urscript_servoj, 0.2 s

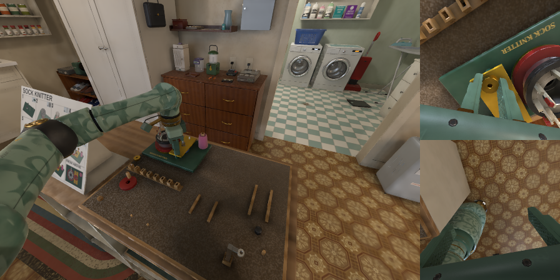R joints 145 76 -108 119 158 -132 93, 402 -363 233, -1 0 -100, 0 -100 0, 110. L joints 89 53 -72 88 121 -118 -150, 565 344 73, 0 0 -100, 67 74 0, 23. Torso joints 222. Base. Camera 197 36 469, 73 33 -60, 41 -91 0
servoj([2.5292, 1.3240, -1.8903, 2.0853, 2.7630, -2.3035, 1.6236]) # right
rq_move(0) # right
servoj([1.5547, 0.9277, -1.2564, 1.5296, 2.1131, -2.0646, -2.6147]) # left
rq_move(201) # left
set_torso([0.222])
set_base([0.000, 0.000, 0.0000])

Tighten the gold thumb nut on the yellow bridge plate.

servoj([1.5569, 0.9268, -1.2579, 1.5273, 2.1147, -2.0653, -2.6067]) # left
rq_move(166) # left
set_base([0.000, 0.000, -0.0002])
